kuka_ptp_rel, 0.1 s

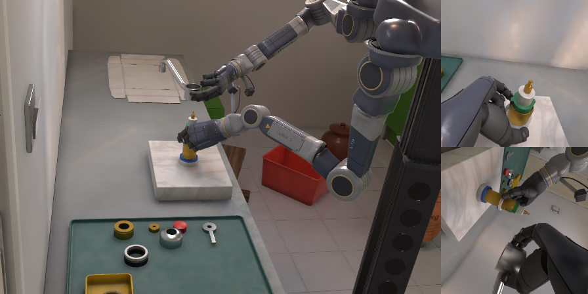R joints 67 82 -124 95 36 20 -44, 554 -193 219, 93 14 -33, -17 99 -4, 47, tips 15 16 124, 24 79 125, 6 77 126, -10 43 56, -22 42 50. L joints -49 10 20 91 -23 -47 83, 535 -33 132, 38 -61 -70, -85 -53 1, 33, tips 16 -13 124, 15 -77 125, 6 -44 64, -10 -42 57, -21 -41 52. Torso joints 694. Base. Camera 375 1434 884, 4 -89 -46, -99 -11 11

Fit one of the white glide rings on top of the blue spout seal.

R: GRIP(32.3)
L: PTP_REL {A1 0.00, A2 -0.40, A3 -0.01, A4 -2.32, A5 -1.12, A6 2.44, A7 1.69}
L: GRIP(17.3)
